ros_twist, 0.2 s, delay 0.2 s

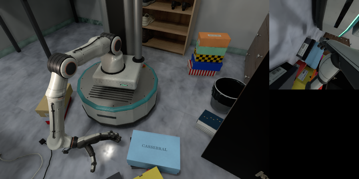R 558 92 152, 38 84 -38, -93 35 -14, 136, tips 21 -44 155, 30 176 156, 6 177 157, -18 178 151, -41 170 128. Base. Camera 904 340 1060, -70 -16 -70, -20 98 -2

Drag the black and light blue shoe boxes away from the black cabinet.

twist: {linear: {x: -0.097, y: 0.035, z: -0.081}, angular: {x: 0.08, y: 0.21, z: 0.72}}
gripper: {position: 0.136}
thumb: {thumb_x: 0.000, thumb_y: 0.000, thumb_z: 0.000}
index: {index_x: 0.000, index_y: 0.000, index_z: 0.000}
middle: {middle_x: 0.000, middle_y: 0.000, middle_z: 0.000}
ring: {ring_x: 0.000, ring_y: 0.000, ring_z: 0.000}
little: {little_x: 0.000, little_y: 0.000, little_z: 0.000}
cmd_vel: {linear: {x: 0.000, y: 0.000}, angular: {z: 0.00}}
